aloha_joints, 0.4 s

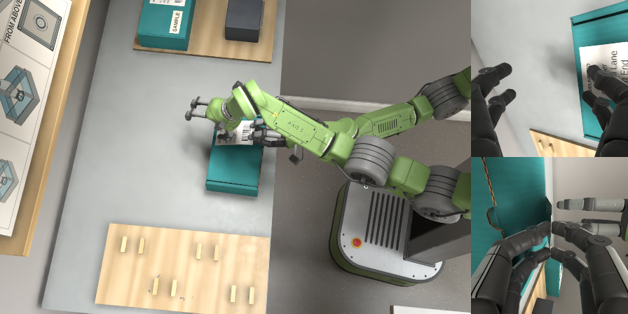R joints -36 -17 52 63 -43 -42 66, 635 55 109, 97 11 -24, 23 3 97, 0, tips 18 -3 146, 18 8 146, -18 6 146, -18 -5 145. L joints -11 36 45 25 26 -92 31, 764 68 141, 48 -7 -88, -87 12 -48, 89, tips 18 52 147, 18 -53 147, -18 -53 147, -18 53 147. Torso joints 735. Base. Camera 557 551 1287, 9 -33 -94, -97 -25 0
[-0.197, 0.620, 0.788, 0.444, 0.452, -1.610, 0.538, 0.71, 0.018, 0.052, 0.147, 0.018, -0.053, 0.147, -0.018, -0.053, 0.147, -0.018, 0.053, 0.147, -0.628, -0.303, 0.907, 1.105, -0.751, -0.732, 1.156, 0.00, 0.018, -0.003, 0.146, 0.018, 0.008, 0.146, -0.018, 0.006, 0.146, -0.018, -0.005, 0.145, 0.735, 0.000, 0.000, 0.000]

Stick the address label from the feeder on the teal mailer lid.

[-0.207, 0.614, 0.731, 0.447, 0.413, -1.525, 0.515, 0.71, 0.018, 0.053, 0.147, 0.018, -0.053, 0.147, -0.018, -0.053, 0.147, -0.018, 0.053, 0.147, -0.623, -0.309, 0.916, 1.102, -0.731, -0.724, 1.132, 0.00, 0.018, 0.010, 0.139, 0.018, -0.010, 0.137, -0.018, -0.011, 0.137, -0.018, 0.009, 0.139, 0.735, 0.000, 0.000, 0.000]
